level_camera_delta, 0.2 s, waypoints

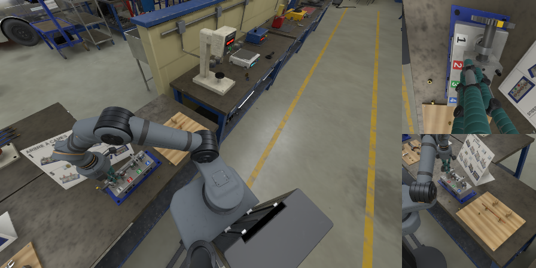R -445 701 219, 0 100 0, -97 0 -25, 12. Base. Camera 847, 0 81 58, 100 0 0

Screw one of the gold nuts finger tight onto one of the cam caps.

R501499501500554500488
